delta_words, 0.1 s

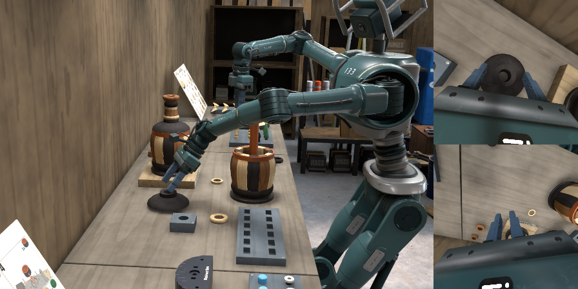R 94 382 1896, -3 100 -2, 44 0 -90, 17. L -143 560 1505, -58 80 -17, -27 0 96, 76. Base. Camera 634, 1 27 96, 100 -2 0

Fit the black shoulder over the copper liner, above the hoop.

L down 3 away 1 B500500500
